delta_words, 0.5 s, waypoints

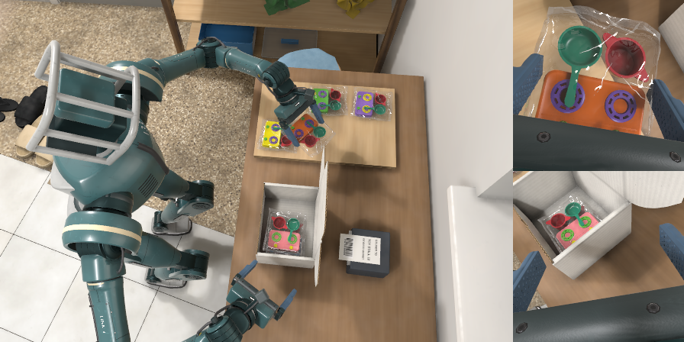R 1 1115 190, 50 58 65, 80 -1 -60, 110. L 117 1194 651, 46 75 -47, -71 0 -71, 100. Base. Camera 1319, -3 92 40, 100 3 0

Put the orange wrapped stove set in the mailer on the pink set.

R right 0 L left 84 up 25 near 120 cw 29 close 10 B500500500
